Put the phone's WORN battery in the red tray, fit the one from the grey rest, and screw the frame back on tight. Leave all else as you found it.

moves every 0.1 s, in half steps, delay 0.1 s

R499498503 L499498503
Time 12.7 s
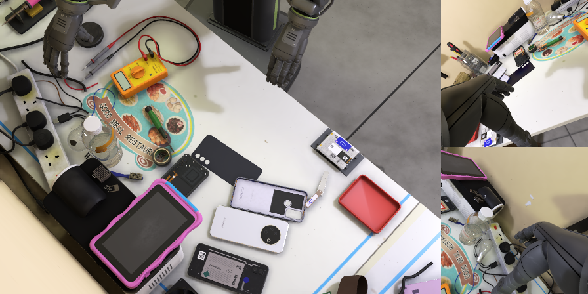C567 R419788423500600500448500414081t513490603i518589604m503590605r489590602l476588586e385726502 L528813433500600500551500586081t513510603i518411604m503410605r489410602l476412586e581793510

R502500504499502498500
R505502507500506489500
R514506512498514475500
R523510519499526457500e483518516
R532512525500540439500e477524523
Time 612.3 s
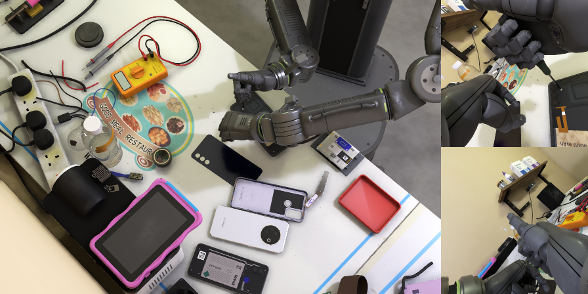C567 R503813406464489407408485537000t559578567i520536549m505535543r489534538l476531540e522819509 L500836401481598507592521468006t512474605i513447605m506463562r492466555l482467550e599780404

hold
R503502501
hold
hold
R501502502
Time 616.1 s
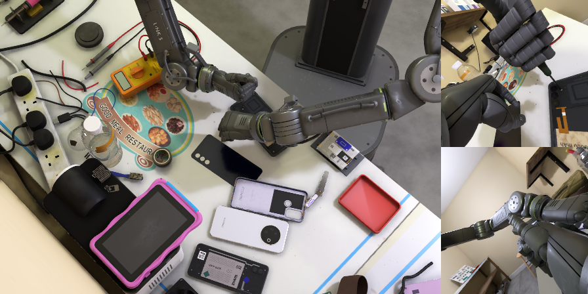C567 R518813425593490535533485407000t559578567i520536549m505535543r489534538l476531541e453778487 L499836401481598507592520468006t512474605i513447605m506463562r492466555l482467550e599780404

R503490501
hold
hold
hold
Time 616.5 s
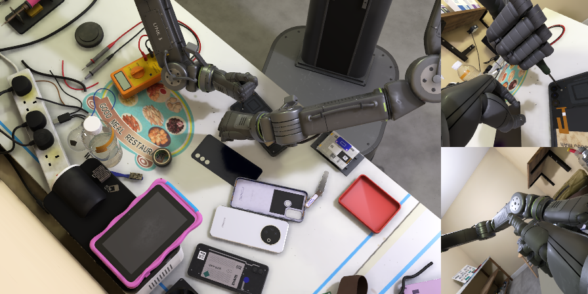C567 R518812425593490535534485407000t559578567i520536549m505535543r489534538l476531541e453777487 L499836401481598507592520468006t512474605i513447605m506463562r492466555l482467550e599780404

R508496488500544500500
R513494473497586499500
R511494465500618500500e506530612
R505498461501626502500
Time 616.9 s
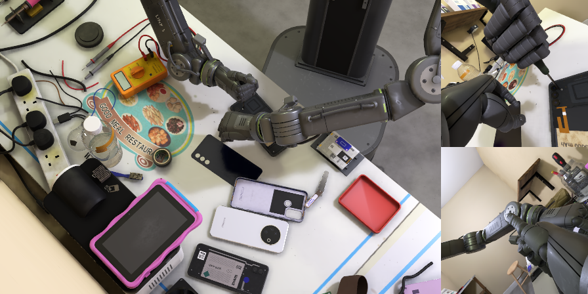C567 R519811420599488497495483402000t559578567i520536549m505535543r489534538l476531541e453780498 L499836401481598507592520468006t512474605i513447605m506463562r492466555l482467550e599780404

R499502461504628500500
R491504463504628500500
R480504467504630498500e665642604
R469506472504632498500e699636571
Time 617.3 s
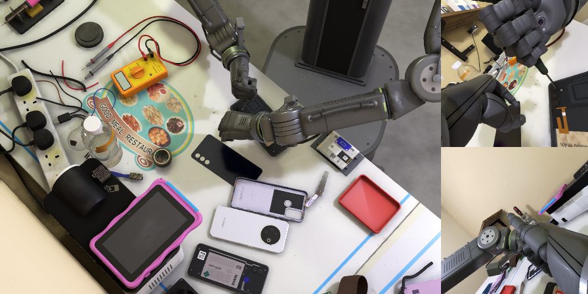C567 R517810410571487431430483431000t559578567i520536549m505535543r489534538l476531541e470798517 L499836401481598507592521468006t512474605i513447605m506463562r492466555l482467550e599780404

R460508478506634498500e716618529
R455508482506634498500
R455508491506634498500
R459508495504626498500
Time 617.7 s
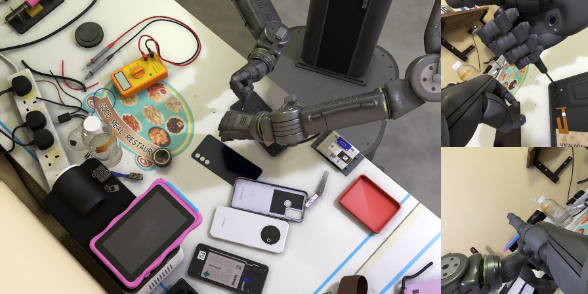C567 R507811406502488401401484499000t559578567i520536549m505535543r489534538l476531541e505816518 L500836401481598507592521468006t512474605i513447605m506463562r492466555l482467550e599780404

R475506502503590497500
R490504502501548497500
R497504503
R499504503
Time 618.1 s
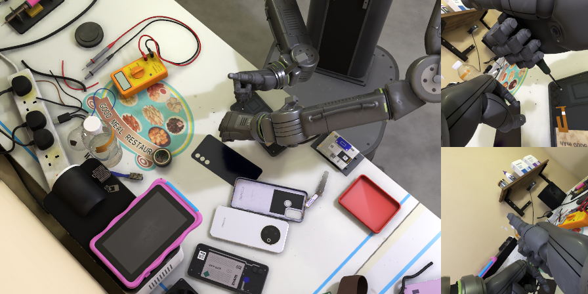C567 R503812406464490407408485537000t559578567i520536549m505535543r489534538l476531541e522819509 L500836401480598507592521468006t512474605i513447605m506463562r492466555l482467550e599780404

hold
R501504502
hold
hold
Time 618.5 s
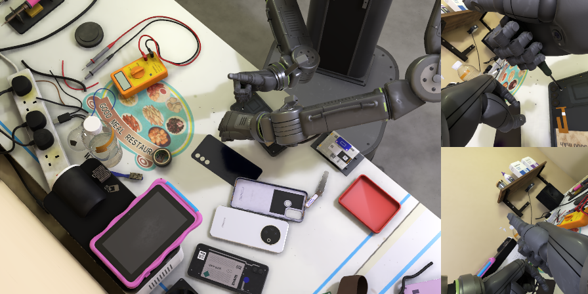C567 R503813406464490407408485537000t559578567i520536549m505535543r489534538l476531541e522819508 L500836401481598507592521468006t512474605i513447605m506463562r492466555l482467550e599780404

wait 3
R501502502
R501504502500498500500
R503504503498490501500
R508504503498480501500
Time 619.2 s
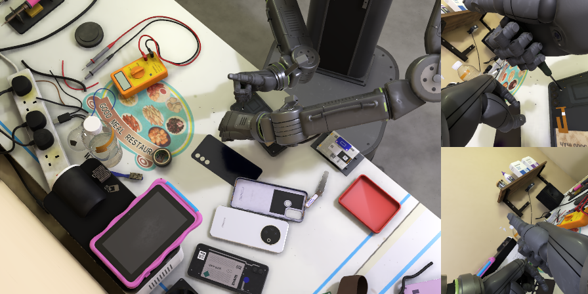C567 R503813406465490407408485536000t559578567i520536549m505535543r489534539l476531541e522819509 L500836401480598507592521468006t512474605i513447605m506463562r492466555l482467550e599780404

R510504502498470501500
R514504503498462501500
R519504503500452500500e425490538
R521504504500444500500
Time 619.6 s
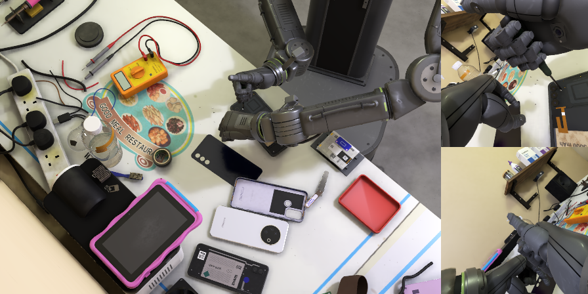C567 R506813406485490402403485517000t559578567i520536549m505535543r489534539l476531541e514818514 L500836401480598507592521468006t512474605i513447605m506463562r492466555l482467550e599780404

R523504508498434501500
R524504511497426499500
R526504515497422499500
R527504517498418501500
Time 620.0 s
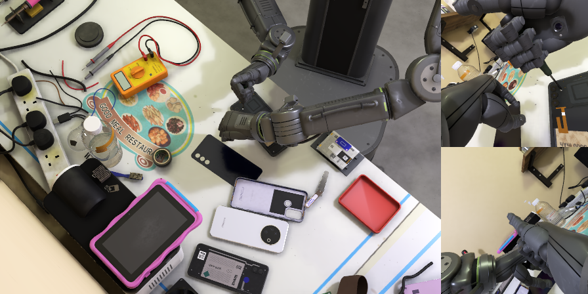C567 R511813407525490404404485477000t559578567i520536549m505535543r489534539l476531541e495813521 L500836401480598507592521468006t512474605i513447605m506463562r492466555l482467550e599780404

R526504520498416501500
R523504523500414500500
R519504525500416500500
R515504524502420499500
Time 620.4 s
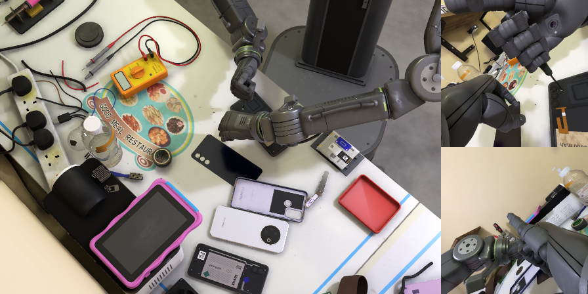C567 R517813411567490427426484434000t559578567i520536549m505535543r489534538l476531540e472800519 L499836401481598507592520468006t512474605i513447605m506463562r492466555l482467550e599780404

R510504524502428499500
R507504523502434499500
R507504521499442498500
R504504520499446498500
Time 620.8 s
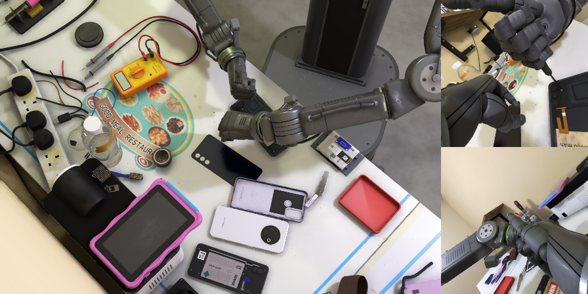C567 R519813415590490458457485411000t559578567i520536549m505535543r489534538l476531540e458788510 L500836401481598507592520468006t512474605i513447605m506463562r492466555l482467550e599780404

R503504518499450498500
R501504517500452500500
R501504517502452499500
R499504518502452499500r500503500
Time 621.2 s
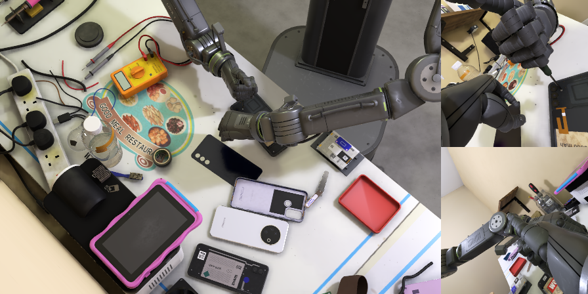C567 R519813419598491485483485403000t559578567i520536549m505535543r489534539l476531540e454781502 L500836401481598507592520468006t512474605i513447605m506463562r492466555l482467550e599780404

R499504518501450497500
R496504517499450498500
R496504517499452498500
R495504515500454500500
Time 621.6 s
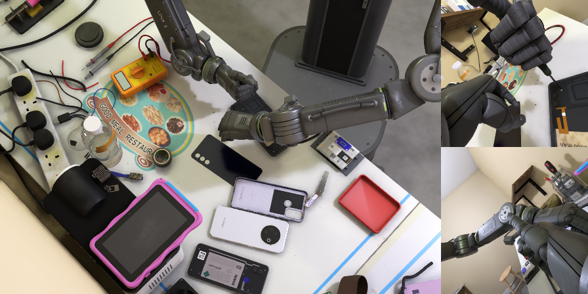C567 R519813422599490513511485402000t559578567i520536549m505535543r490534539l476531541e453779494 L499836401481598507592520468006t512474605i513447605m506463562r492466555l482467550e599780404

R495504515502458499500
R496504512502464499500
R499500509501476497500
R500496506
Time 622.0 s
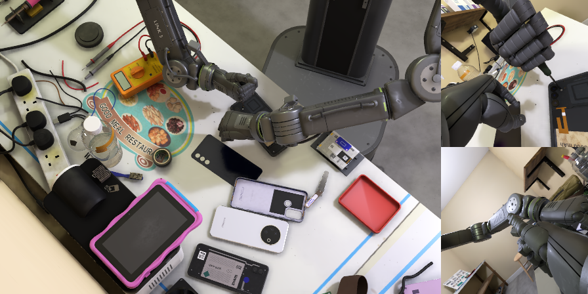C567 R518813425594491533531485406000t559578567i520536549m505535543r490534539l476531541e453778488 L500836401481598507592520468006t512474605i513447605m506463562r492466555l482467550e599780404

R502492504
R503490501
R503490501500498500500
hold
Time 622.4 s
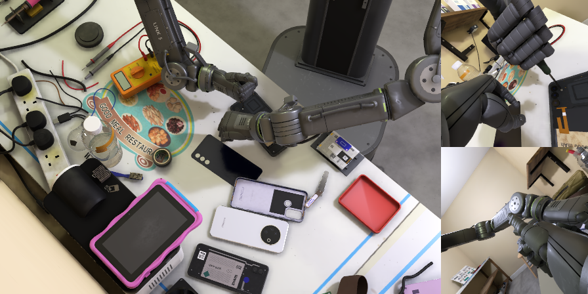C567 R518812425593490535533485407000t559578567i520536549m505535543r490534539l476531541e453777488 L499836401481598507592520468006t512474605i513447605m506463562r492466555l482467550e599780404

hold
hold
R508498488499542498500
R513494473497586499500
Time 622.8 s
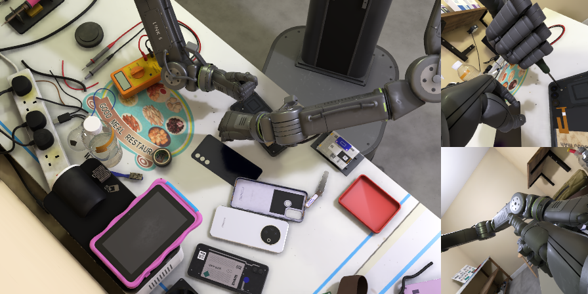C567 R518812424595490530528485405000t559578567i520536549m505535543r490534539l476531541e453777489 L499836401481598507592521468006t512474605i513447605m506463562r492466555l482467550e599780404

R511494465499618498500
R505496461500626500500e532560619
R497502462504628500500e571594618
R491504463504628500500e620624615
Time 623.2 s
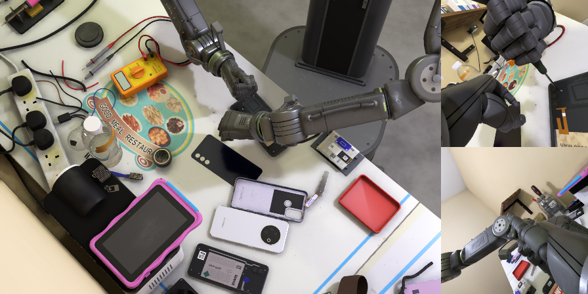C567 R519810415591488461460483410000t559578567i520536549m505535543r490534539l476531541e457786508 L499836401481598507592520468006t512474605i513447605m506463562r492466555l482467550e599780404

R480506467504630500500e664640602
R469506472504632500500e701636570
R460506478506634498500e719620530
R457508481506634498500e723596484
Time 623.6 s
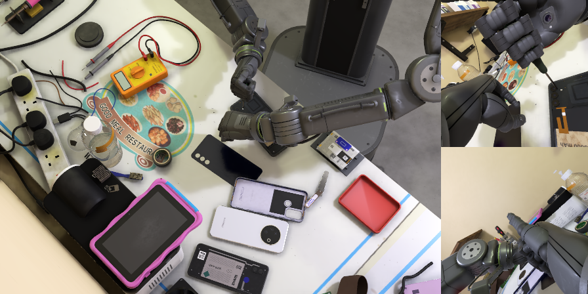C567 R513810407540488409409483462000t559578567i520536549m505535543r490534539l476531541e487809521 L500836401481598507592521468006t512474605i513447605m506463562r492466555l482467550e599780404

R456508488505634496500e716572442
R459508495503626497500
R474506500501590497500
R490504502
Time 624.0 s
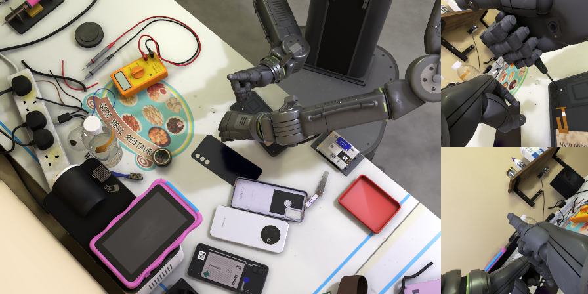C567 R503812406471489405406485530000t559578567i520536549m505535543r490534539l476531541e518819511 L500836401481598507592521468006t512474605i513447605m506463562r492466555l482467550e599780404

R497502503
R500504504
hold
R501504502
